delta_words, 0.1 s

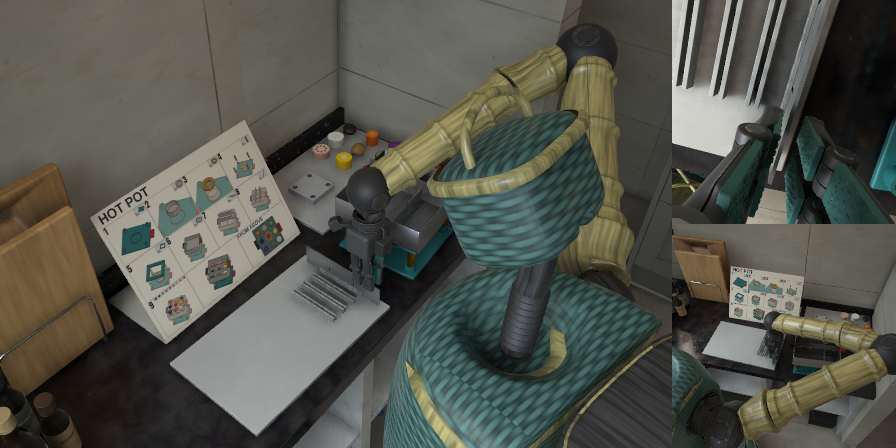R 59 1045 1001, 1 100 0, 65 0 76, 15. Base. Camera 1121, 0 67 74, 100 1 0

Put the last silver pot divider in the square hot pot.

R down 16 near 2 tipaway 0 close 1 B500500500
